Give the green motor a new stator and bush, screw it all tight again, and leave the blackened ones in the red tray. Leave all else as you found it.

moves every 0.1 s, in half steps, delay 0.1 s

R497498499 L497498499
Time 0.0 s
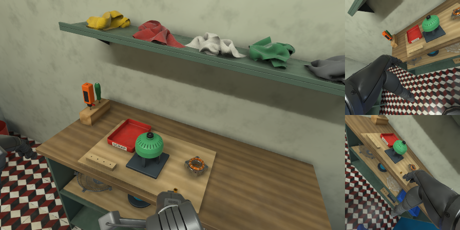C534 R508621309500600500507500600096t515488623i521606624m504606625r487607622l472604602e535611222 L416606329500600500493500400096t515512623i521394624m504394625r487393622l472396602e342591298

B502500499
B508499497
B517498493
L499500503 B525496489
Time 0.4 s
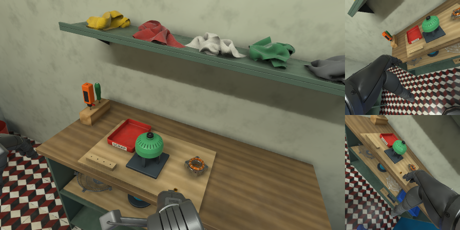C534 R509620310500600500508500600096t515488623i521606624m504606625r487607622l472604602e535610223 L417606331500600500492500400096t515512623i521394624m504394625r487393622l472396602e343591300

B533495486
B539494484
R497496499 B545493481
B551492479
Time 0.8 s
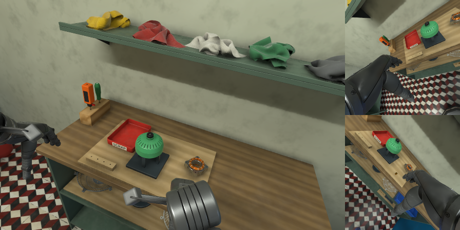C534 R517621321500600500512500599096t515488623i521606624m504606625r487607622l472604602e539611232 L426606346500600500488500401096t515512623i521394624m504394625r487393622l472396602e350591316

B555492477
B559491475
B561490474
B563490474
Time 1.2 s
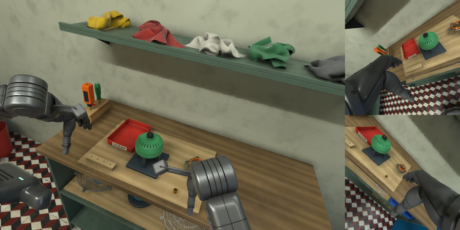C534 R530621337500600500520500598096t515488623i521606624m504606625r487607622l472604602e545610245 L442606368500600500480500402096t515512623i521394624m504394625r487393622l472396602e363591343

B562490474
B561490474
B560491475
B557492476
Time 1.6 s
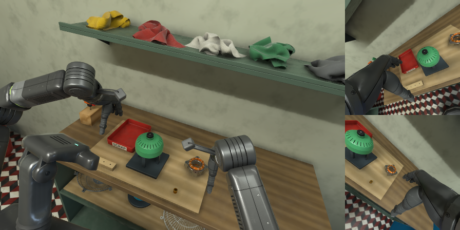C534 R547621353500600500527500596096t515488623i521606624m504606625r487607622l472604602e555611261 L461606391500600500473500404096t515512623i521394624m504394625r487393622l472396602e381591372

B553492477
B548493480
B543493482
B536494485
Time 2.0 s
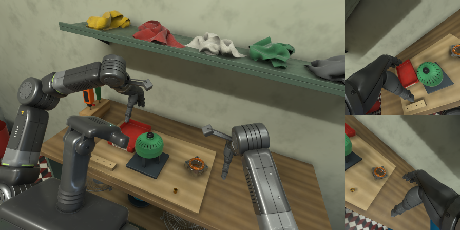C534 R561621366500600500533500594096t515488623i521606624m504606625r487607622l472604602e563611273 L478606410500600500466500406096t515512623i521394624m504394625r487393622l472396602e397591397

B528496488
B520498491
B512498494
hold
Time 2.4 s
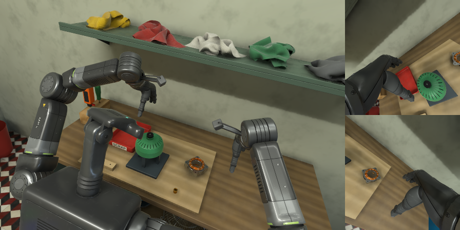C534 R569621371500600500537500593096t515488623i521606624m504606625r487607622l472604602e569611280 L488606418500600500463500407096t515512623i521394624m504394625r487393622l472396602e407591410

hold
hold
hold
hold
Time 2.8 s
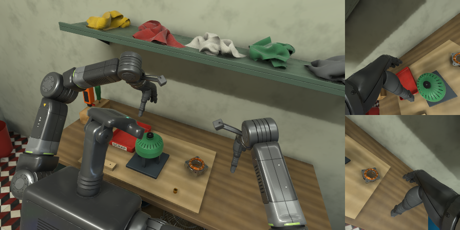C534 R569621371500600500537500593096t515488623i521606624m504606625r487607622l472604602e569610280 L488606418500600500463500407096t515512623i521394624m504394625r487393622l472396602e408591411

hold
hold
hold
L496496498
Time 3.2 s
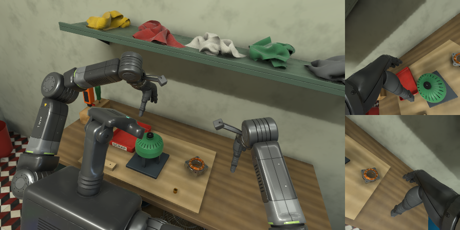C534 R569621371500600500537500593096t515488623i521606624m504606625r487607622l472604602e569610281 L488606418500600500463500407096t515512623i521394624m504394625r487393622l472396602e408591411

R496486495e498488497 L496486495e509500505
R495470494502500499500e495470491 L495470494502500499500e515494509
R494452492e492448486 L495454491e515482506
R495444494502500499500e489434486 L494444492502500499500e516474500
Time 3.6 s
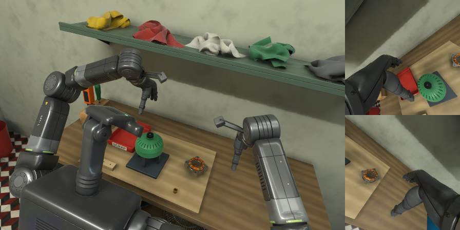C534 R569617371500600500537500593096t515488623i521606624m504606625r487607622l472604602e569608280 L488602418500600501463501407096t515512623i521394624m504394625r487393622l472396602e410591412

R498440497e489430489 L495442497e518472496
R497446500e490434490 L497448500e515470496
R498454501e493438491 L498454501e511468494
R498458501e493440488 L498458501e507466492
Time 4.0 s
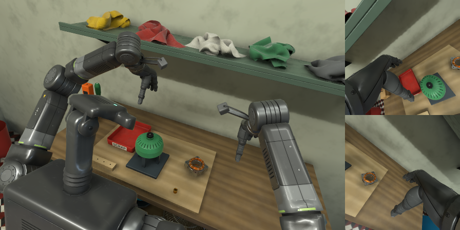C534 R569604370500600501537499593096t515488623i521606624m504606625r487607622l472604602e566590277 L487589417500600501463501407096t515512623i521394624m504394625r487393622l472396602e413583410

R497454500e492440491 L497456500e507468492
R497456500e494442492 L497458500e507470492
R498456501e494444492 L498458501e508470491
R498460501e495446494 L500462503e507472492
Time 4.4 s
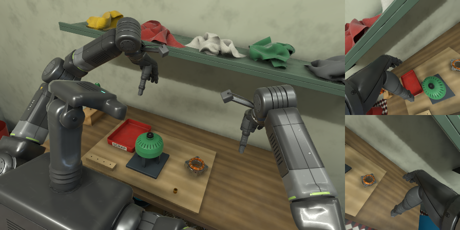C534 R569596370500600501537499593096t515488623i521606624m504606625r487607622l472604602e564581275 L487582417500600501463501407096t515512623i521394624m504394625r487393622l472396602e413577409

R498460501e495446497 L500460503e511474494
R498460504500500500500e496446498 L498462504e513476494
R498466504e499450498 L498468504498500501500e509478495
R498480504500500500500e500462497 L498482504e504484499
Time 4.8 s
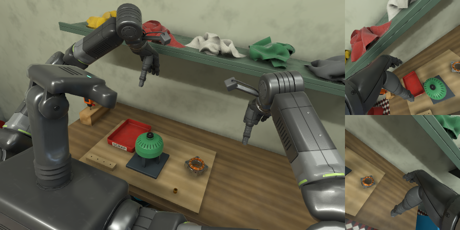C534 R569588371500600500537500593096t515488623i521606624m504606625r487607622l472604602e563566274 L488573418500600500463500407096t515512623i521394624m504394625r487393622l472396602e415571408

R498494501498500501500e503484500 L500496503
hold
hold
R497494500 L496494498
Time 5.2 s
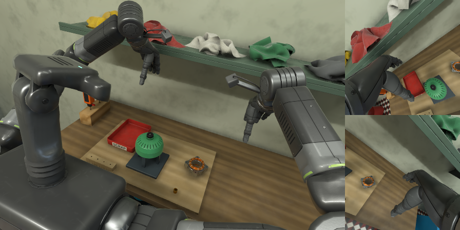C534 R569588371499600499537501593096t515488623i521606624m504606625r487607622l472604602e563564275 L488573419500600500463500407096t515512623i521394624m504394625r487393622l472396602e416570408

hold
hold
E511512
E535539
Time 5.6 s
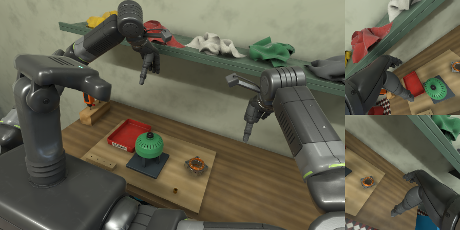C534 R569587371499600500537501593096t515488623i521606624m504606625r487607622l472604602e563564275 L488573418500600500463500407096t515512623i521394624m504394625r487393622l472396602e416570408

E564571
E585595
E590601
E576585
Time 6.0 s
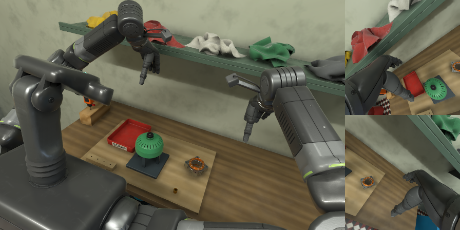C534 R569587371499600500537501593096t515488623i521606624m504606625r487607622l472604602e563564275 L488573418500600500463500407096t515512623i521394624m504394625r487393622l472396602e416570408

E548554
hold
hold
hold
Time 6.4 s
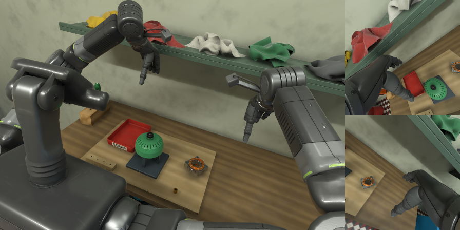C534 R569587371499600500537501593096t515488623i521606624m504606625r487607622l472604602e563564275 L488573418500600500463500407096t515512623i521394624m504394625r487393622l472396602e416570408

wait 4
R499498496
R504500491502502502500
R511504485503506504500
R516508480503508505500
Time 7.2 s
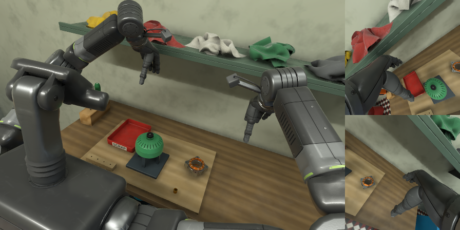C534 R570588371499600500537500593096t515488623i521606624m504606625r487607622l472604602e564565274 L488573418500600500463500407096t515512623i521394624m504394625r487393622l472396602e416570408

R521514475504510507500e507528476
R525520470504510509500e510536471
R525528470505510513500e515546472
R523534473505510515500e517556474
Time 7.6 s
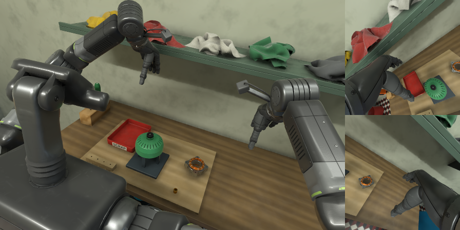C534 R575591366494600503543500590096t515488623i521606624m504606625r487607622l472604602e565571269 L488573418500600500463500407096t515512623i521394624m504394625r487393622l472396602e416570408

R519542476506510517500e520566478
R515548483506510517500e523576483
R505552493506506519500e523578491
R493558504506502519500
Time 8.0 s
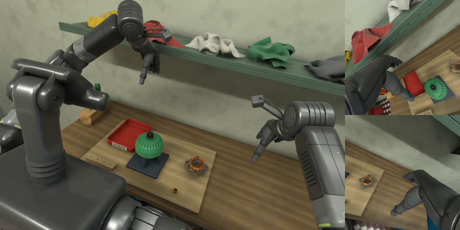C534 R579600362482598509550502587096t515488623i521606624m504606625r487607622l472604602e570584265 L488573418500600500463500407096t515512623i521394624m504394625r487393622l472396602e415570408

R481558516504498520500e523580514
R467554529504494520500e527582531
R454550542504492518500e526580546
R440542553503486514500e525572562
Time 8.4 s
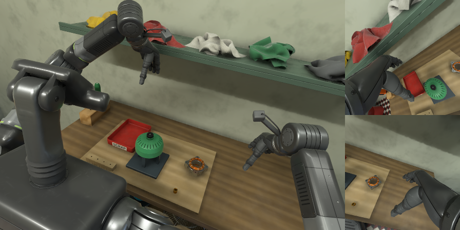C534 R576612365467594512549506587096t515488623i521606624m504606625r487607622l472604602e575601268 L488573418500600500463500407096t515512623i521394624m504394625r487393622l472396602e415570408

R427536560500482510500e521560573
R414522567501480506500e517544584
R404514567502478502500e514532587
R394504563502476498500e509518594
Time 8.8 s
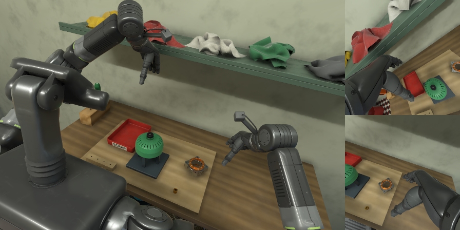C534 R561620377459591509538508592096t515488623i521606624m504606625r487607622l472604602e579615283 L488573418500600500463500407096t515512623i521394624m504394625r487393622l472396602e415570408

R391496557500474492500e504504599
R390490551501474487500e499490596
R391488545503476485500e494476591
R395486536502478481500e490466588
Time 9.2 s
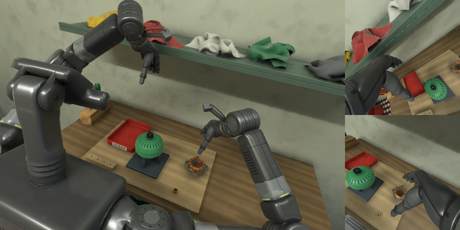C534 R539621389462593502520506598096t515488623i521606624m504606625r487607622l472604602e580616304 L488573418500600500463500407096t515512623i521394624m504394625r487393622l472396602e415570408

R404484528502478479500e484458583
R412486520501480477500e481460577
R421488514503484477500e479454566
R432490508503486477500e478452553
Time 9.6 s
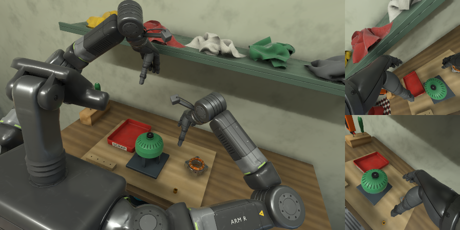C534 R520618396477597498505504600096t515488623i521606624m504606625r487607622l472604602e577608321 L488573418500600500463500407096t515512623i521394624m504394625r487393622l472396602e416570408

R444492503504488479500e478456543
R452494504504490481500e477462539
R462494502503492483500e480464531
R471496500501496487500e486474521
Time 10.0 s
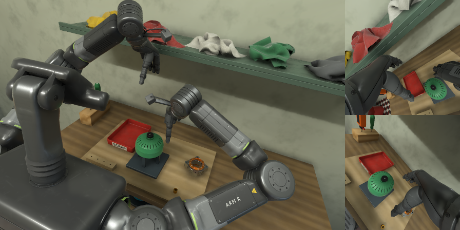C534 R508617397492600499497501600096t515488623i521606624m504606625r487607622l472604602e573599331 L488573418500600500463500407096t515512623i521394624m504394625r487393622l472396602e416570408

R482496500502498491500e490480512
R487498499
R494496499502498498500
hold
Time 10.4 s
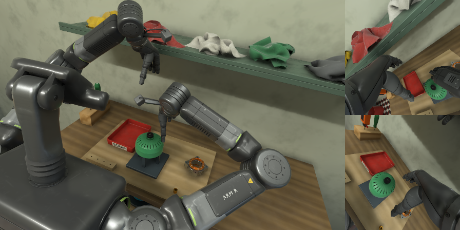C534 R505617398499600500495500600096t515488623i521606624m504606625r487607622l472604602e570594335 L488573418500600500463500407096t515512623i521394624m504394625r487393622l472396602e416570408

hold
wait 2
R495496497
hold
hold
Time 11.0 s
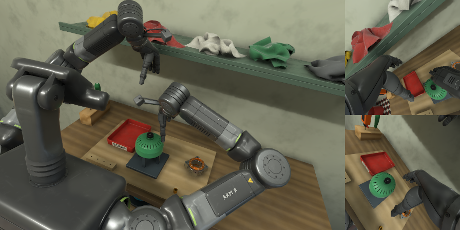C534 R504617398500600500494500600096t515488623i521606624m504606625r487607622l472604602e570594335 L488573418500600500463500407096t515512623i521394624m504394625r487393622l472396602e416570408

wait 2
Ri501500500r500492501l500499501
Ri502500500m501500500r500462496l502480507
Rm502500500r502438471l505448498
Ri502500500m502500500r502449450l507439471
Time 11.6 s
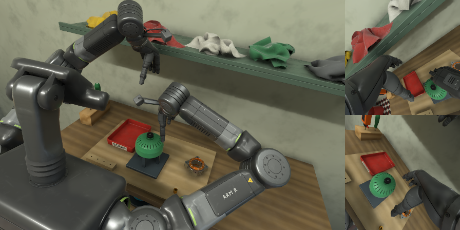C534 R504617398500600500494500600096t515488623i523605624m505606625r487578621l473590608e570594335 L488573418500600500463500407096t515512623i521394624m504394625r487393622l472396602e416570408

Rr503476452l505461452
Rl502488465
Rl500501484
Rr500500498l500501496
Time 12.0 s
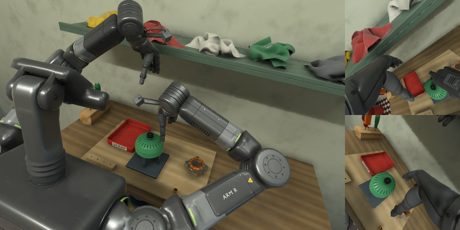C534 R504617398500600500494500600096t515488623i524605624m506606625r490540567l479538564e570594335 L488573418500600500463500407096t515512623i521394624m504394625r487393622l472396602e416570408

R494498501500506500500t500505501i500491501m500494500l500501497 L486506503500502500500e483502506
R489502504500518500500t500511501i500486501m500489500 L466520513500506500500e450504514
R484506510500532500500t500511501i500487500m500488500 L438536527500512500500e408506521
R479508515500544498500t500513500i500489500m500488500 L416550538500520498500e369508519
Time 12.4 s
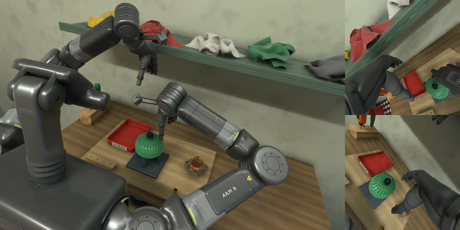C534 R503617398500600500502500600084t515496624i524593626m506598625r490540566l478539560e569593336 L484576420499600500460500408096t515512623i521394624m504394625r487393622l472396602e411570409

R475510517500554498500t500512500i500488500m500488500 L403560543500526498500e360524517
R475512517500558498500t500512500i500488500m500488500 L397566544500530498500e367556517
R477512515500558500500t500512500i500488500m500488500e445450542 L399568543498534500500e380572512
R479512515500558500500t500511500i500495500m500489500e443424528 L401568545498536500500
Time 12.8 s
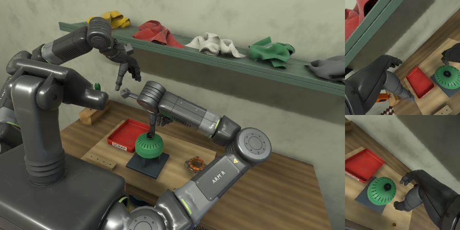C534 R499620402500600499540500592055t515511624i524579625m506582625r490540566l478539560e561588346 L464589429500600500443500418096t515512623i521394624m504394625r487393622l472396602e384576413

R479508515502558500500t500508500i500496500m500495500e433418524 L403564545500534500500
R479506515502558500500t500502500m500496500e428428525 L401566543500534500500e403584483
R479504517500554500500t500498500i500499500m500499500e423436524 L403564543500530500500
R480506514500548500500t500508499i499495499m500494499r500501499l501500499e428444517 L410560541500526500500
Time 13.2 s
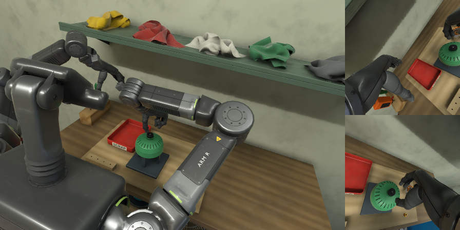C534 R494622406500600500574500568039t515519624i524573625m506574625r490540566l478539560e548572352 L444604439500600499424500435096t515512623i521394624m504394625r487393622l472396602e361593412

R486512511500538500500t500502500i500499500m500499500r500501500l501500500e441458512 L426550536500520500500
R495518505500524500500t500507499i500497500m500497499r500500499l500500499e461478510 L446536525502512500500
R500518500500512500500t500498500i500502500m500502500r500500501l500499500e477490507 L470520512502506502500
Ri500502500e491498504 L490508502
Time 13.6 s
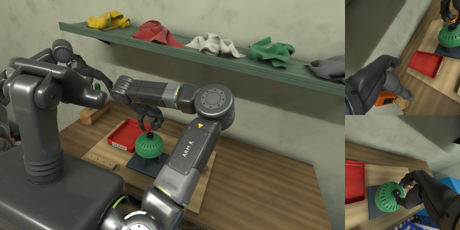C534 R491625408500600499588500548031t515524624i524570625m506571625r490540566l479539559e536564355 L429614446501600500417501444096t515512623i521394624m504394625r487393622l472396602e348602405

Rl500500501 L500500498
L502496498500500500500
hold
hold
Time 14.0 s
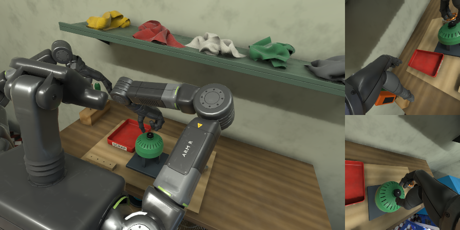C534 R491626408500600500588500548036t515521624i524573625m506573625r490540567l479539560e535563355 L428614447500600500417500445096t515512623i521394624m504394625r487393622l472396602e346603405

Rr500500499
L501496496
R504498497 L503496493
hold
hold
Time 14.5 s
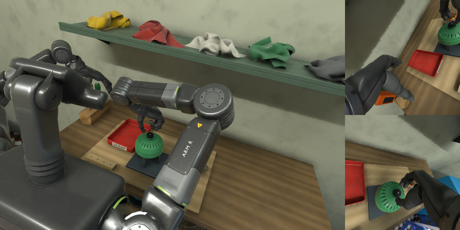C534 R492626408500600500588500548036t515521624i524573625m506573625r490540566l478539560e535563355 L428614446500600500417500445096t515512623i521394624m504394625r487393622l472396602e346603405

L502496498
hold
R502500498
R504510497
R505524497500502502500
R505528497
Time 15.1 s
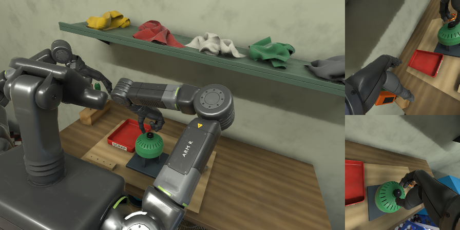C534 R492628408500600500588500548036t515521624i524573625m506573625r490540566l478539560e535564355 L429614446500600500417500445096t515512623i521394624m504394625r487393622l472396602e347603405

R503526495
R501514496
hold
hold
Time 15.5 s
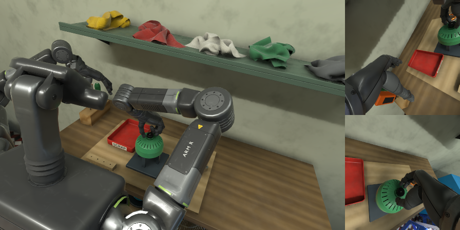C534 R492632408500600500588501547036t515521624i524573625m506573625r490540566l478539560e536566357 L429614446500600500417500445096t515512623i521394624m504394625r487393622l472396602e347603405

R502498498t500504500i500496500m500496500
Rt500510500i500490500m500490500
Rt500502500i500499500m500499500l500500499
Rt501509498i499496499m500497499r500500499l500500498
Rt501518495i499493498m500493497r500500497l501500497
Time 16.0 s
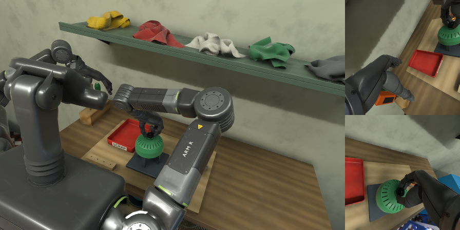C534 R492632408500600500588500547025t515527624i524566625m506567625r490540566l478539560e536566357 L429614446500600500417500445096t515512623i521394624m504394625r487393622l472396602e347603405

Rt502525492i499488497m500488496
Rr500500497l501501497
Rt502523492i499489497m500490497r500500497
Rr500500497l500500498
